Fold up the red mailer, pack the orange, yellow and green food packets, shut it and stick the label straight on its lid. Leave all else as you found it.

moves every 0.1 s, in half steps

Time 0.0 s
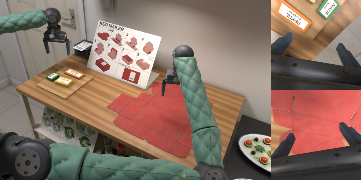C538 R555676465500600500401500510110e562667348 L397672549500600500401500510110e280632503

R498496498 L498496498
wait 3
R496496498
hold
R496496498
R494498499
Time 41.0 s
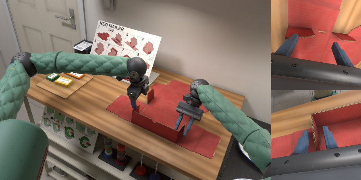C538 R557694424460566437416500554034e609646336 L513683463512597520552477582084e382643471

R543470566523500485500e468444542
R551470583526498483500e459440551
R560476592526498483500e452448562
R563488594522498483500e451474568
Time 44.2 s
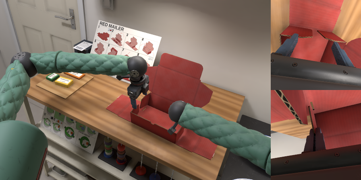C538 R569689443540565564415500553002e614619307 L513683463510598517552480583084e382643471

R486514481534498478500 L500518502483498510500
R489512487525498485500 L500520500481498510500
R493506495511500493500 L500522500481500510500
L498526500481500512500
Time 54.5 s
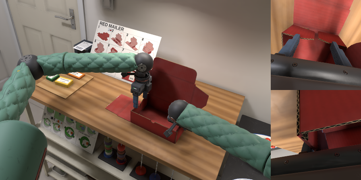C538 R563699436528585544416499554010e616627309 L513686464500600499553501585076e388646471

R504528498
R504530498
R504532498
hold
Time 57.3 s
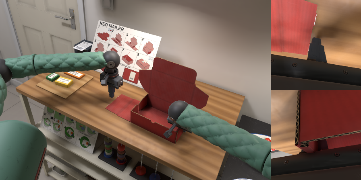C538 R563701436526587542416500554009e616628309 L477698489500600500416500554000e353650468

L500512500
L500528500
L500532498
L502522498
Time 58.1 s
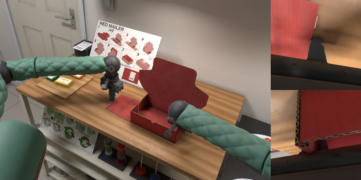C538 R563701436526587542416500554009e616628309 L478704488500600500416500554000e353653468

L513492491
L507484493
L507474493
L509468491e516484502
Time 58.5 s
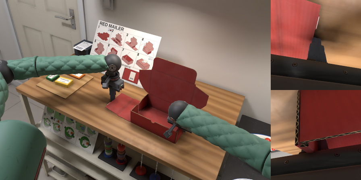C538 R563701436527587542416500554009e616628309 L479701488499600500416500554000e354652468

L513464489e516484502
L515462488
L519464486
L522462483
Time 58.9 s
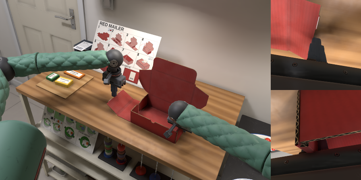C538 R563701436527587542416500554009e616628309 L481694487499600500416499554000e356648468

L526464481
L524474483
L498500500
L468530518
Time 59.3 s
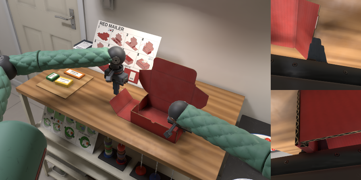C538 R563701436526587542416499554009e616628309 L482691486499600500416499554000e359647468

L462562522e472530497
L477572513
L492548505
hold
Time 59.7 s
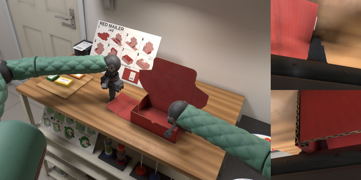C538 R563701436526587542416499554009e616628309 L478703489500600500416500554000e354652468

L500498498
hold
hold
hold
L508498495
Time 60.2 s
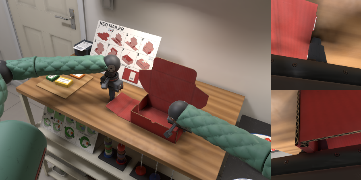C538 R563701436526587542416499554009e616628309 L478703489500600500416500554000e353652468

L513498491
L511492491
L507482493
L509472491
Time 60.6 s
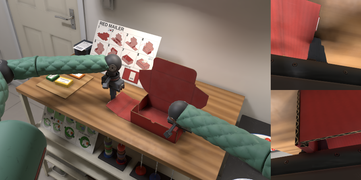C538 R563701436527587542416500554009e616628309 L479701488500600500416500554000e355652468

L513466489
L519462486
L524460483
L528466481e531484505
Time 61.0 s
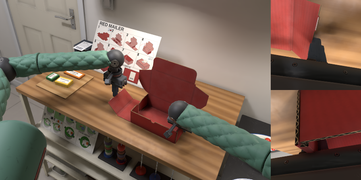C538 R563701436526587542416500554009e616628309 L483694485500600500416500554000e358649469

L532474478
L537482474
L539488474500500498512
L536486476493500487500
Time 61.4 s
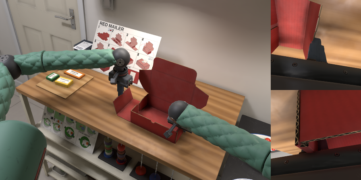C538 R563701436526587542416499554009e616628309 L490690481501600500416501554006e364646469

L526476481485498473540
L523462489490498463500
R504516502 L529456493499496458535
L539458488509492457500e469516495
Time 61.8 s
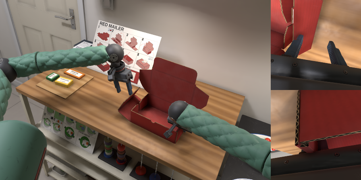C538 R563701436527587542416499554009e616628309 L495683479527596495418525552068e358650469

L548468479516490458500e477514496
L562480463520486458500e490516499
L571496454520484460500e506522503
L571508450523486467500e525522507
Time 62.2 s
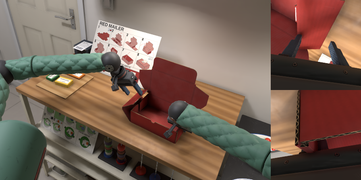C538 R563701436527587542416500554009e616628309 L508681472553584512423541549068e355652468

L560518457524488477492e535516508
L547524467515492488500
L535526474506496497483
L524522483505500508500
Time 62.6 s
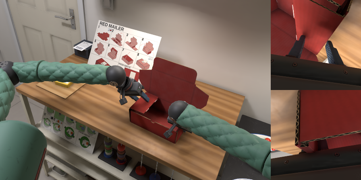C538 R563701436527587542416500554009e616628309 L517685466557579523423542549051e361655470

L513522491509500513494
L504522498512500519500
L500526498515500523490
L498526500515500527500
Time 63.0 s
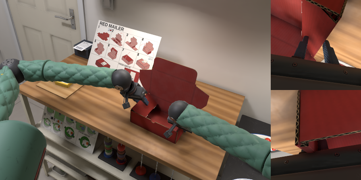C538 R563701436527587541416500555010e616628309 L517689466546583531418526552037e368652471

L500526498515502525490e545480503
L496524502513502523490
L496520500510502521490
L492518503510500519490
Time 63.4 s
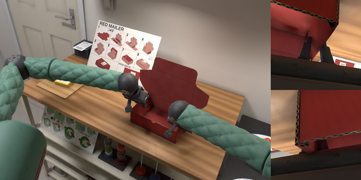C538 R563701436527587541416500555009e616628309 L516692467532586540416507554020e375646471

L490518503508500515490
L490526503505500510500
L494532503502500502494
L496538502
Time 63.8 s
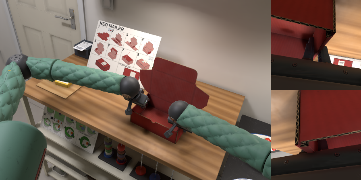C538 R563701436527587541416500555009e616628310 L515695467528585544416500554011e377646471

L498542500
L498536500e508514501
L498534500498500502497e508512501
L498528500
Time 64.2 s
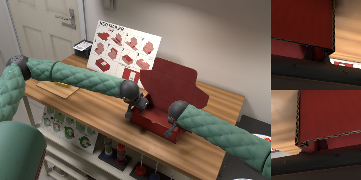C538 R563701436527587541416500555009e616628309 L515699467528585544416500554009e377647471

L498532500
L500532500
hold
hold
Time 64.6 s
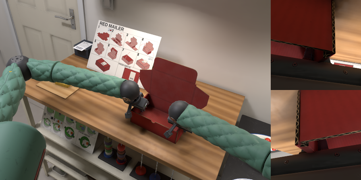C538 R563701436527587541416500555009e616628310 L515700467527586543416500554009e377648471

hold
L500530502502500498495
L500534502502500498495
L500534502502500498495
hold
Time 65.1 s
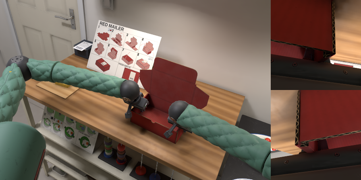C538 R563701436527587541416500555009e616628310 L515700467527586542416500554009e377648471

hold
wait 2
L500536502
L500538502
L500540502
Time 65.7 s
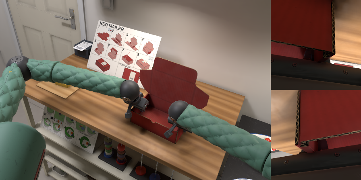C538 R563701436527587541416500555009e616628310 L515700467527586542416500554009e377648471

hold
hold
hold
L498538502
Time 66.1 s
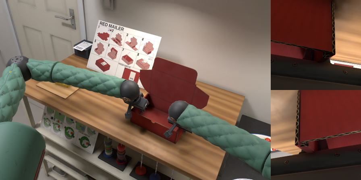C538 R563701436527587541416500555009e616628310 L515700467527586542416500554009e377648471

hold
L498536504
hold
hold
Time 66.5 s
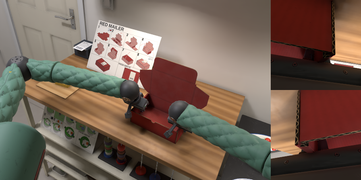C538 R563701436527587541416500555009e616628310 L515700467528586542416500554009e377648471

hold
hold
L500498500500500500500
hold
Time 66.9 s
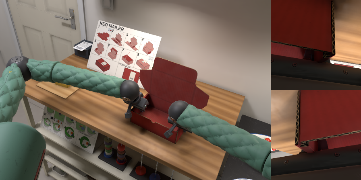C538 R563701436527587541416500555009e616628310 L515700467527587542416500554009e377648471

hold
hold
hold
L498496498500500500500
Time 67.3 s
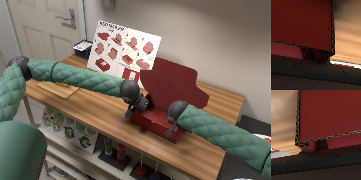C538 R563701436527587541416500555009e616628309 L515700467527587541416500555009e377648471

hold
hold
hold
L500500498500500498510
L498516500502500498504
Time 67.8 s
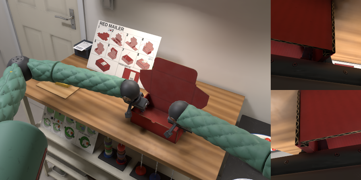C538 R563701436527587541416500555009e616628309 L515700467528587542416500555019e377648471

L496532504504498498500
L496538504
hold
hold
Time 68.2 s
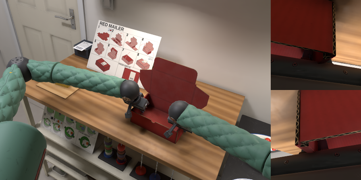C538 R563701436527587542416500555009e616628310 L515701467528587540416502555014e377649471

hold
L499508506
L503488506510500499495
L505484506
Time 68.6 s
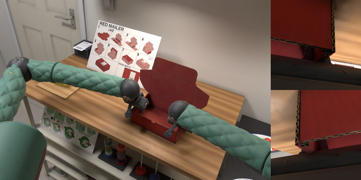C538 R563701436527587541416500555009e616628309 L515700467527587541416500555010e377649471

L504488504
hold
hold
hold
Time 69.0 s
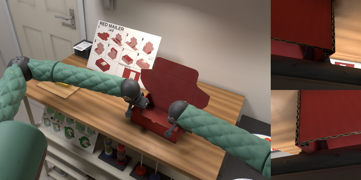C538 R564701436527587541417500555009e616628309 L515699468527586542416499555010e378648471

L500504500e506502499
L500512500
L498516500
L498522502
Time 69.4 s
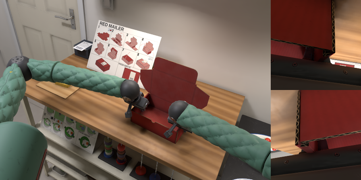C538 R564701436527587541417500555009e616628309 L515700468528586542416500555010e377648471

L498528502
L496532502
hold
hold
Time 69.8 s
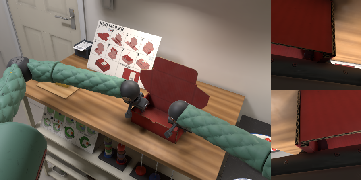C538 R564701436527587541417500555009e616628310 L515701467527587541416500555010e377649471

hold
R498498500500500500500 L498498500500500500500
hold
L500498502
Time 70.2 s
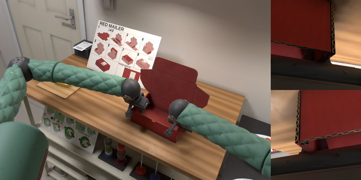C538 R564701436526588540417500556010e615628310 L515701468526588540417500555010e377649471

R498498496
hold
hold
hold
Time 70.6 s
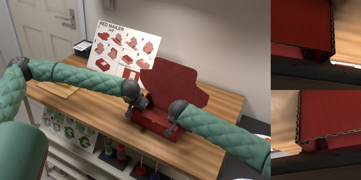C538 R563701436527587541417500555009e616628309 L515701468527587541417500555010e377649471

R498498498500500500500 L498498498500500500500
hold
hold
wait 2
R500498500500500500515 L500498500500500500515
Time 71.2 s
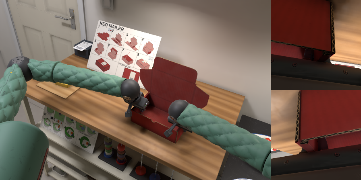C538 R563701436527587541417500555009e616628309 L515701467527587541417500555010e377649471

hold
hold
R498500498
R498496500504498498500 L500496500504500498500
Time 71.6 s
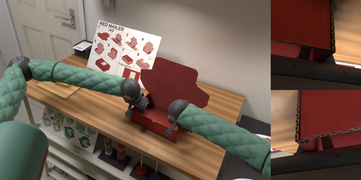C538 R564701436526588540417500556024e616628309 L515700468527588540417500555025e377649471

R500490500508498495500 L502488500508500495500
R497472494502500498500 L499468494502500498500
R490444485492502505500 L492440483492500505500
R490414479491500507506e491464493 L484414484491500507500e503462494
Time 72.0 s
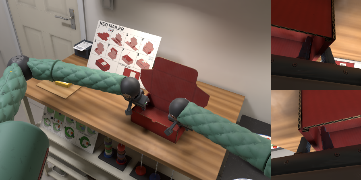C538 R563696435527588540417500555024e615626308 L515695467527587540417500555025e377646471

R498394480494500505500e492458483 L479398494494500505500e495454490
R516396482498484500500e500476464 L457406513
R534408484500452500500e515506436 L419424533
R546428483502430500500e524530423 L395456548498504502540
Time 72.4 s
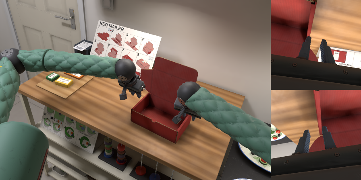C538 R566675431519589541409499542030e616621298 L506676469525589538417500555025e368638468

R553442484504422500500e524542429 L390478558499514506540
R553452486504422500500e520544445 L396494560499524508540
R553458488502422500500e516544462 L402502565497534512538
R553460488502424500500e512540481 L409504572496542515500
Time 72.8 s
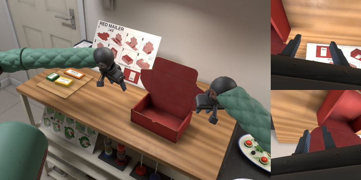C538 R577665429493588547401499488030e620628283 L484674481526591533427496568079e345641464

R555460488504424502500e510538495 L412502576496548517500
R557458488504420502500e507532509 L406500583496550517500
R555458486504420500500e503524530 L406502583496552519500
R549458487504426500500e500514540 L401502589496556521500
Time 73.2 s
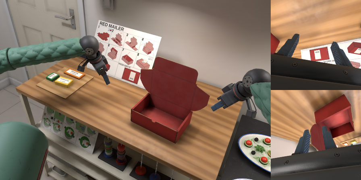C538 R589656426468587538422499437030e622634282 L466675498524595520456492589079e331645459

R541466489502438500500 L394502596496560521500
R527478493502460500500 L386502601496562521500
L388504601496562521500e492508497
R500496496 L392510598496562523500e506502503
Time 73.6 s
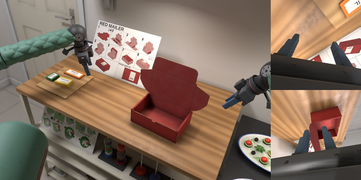C538 R595652425457586528445500417030e622636287 L443676519517598508500492600079e324648456

R500496496500500498500 L396516594498562522500e513502507
L405528585498556520500
L421534573498548518500
L443534550498536514500
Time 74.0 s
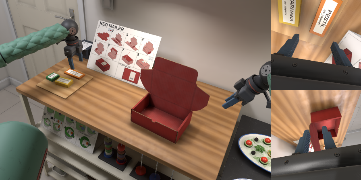C538 R595652425458587528445500417030e622636287 L423682537505600501539498592079e324649456

L461526534499526510500
L480512516501514506500
L494502505502506504500
hold
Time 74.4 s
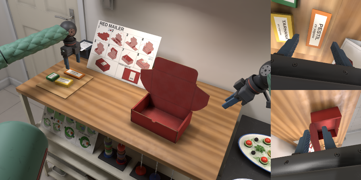C538 R595652425458587528445500417030e622636287 L418686542500600499550500587079e325650457

hold
hold
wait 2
R502498496
L500496498
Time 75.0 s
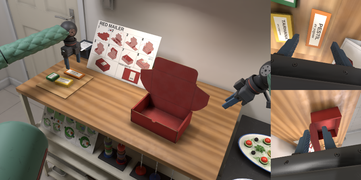C538 R595652425458587528445500417030e622636287 L418686542500600500550500586079e325650457

hold
hold
L500534498
L500568500e507524505
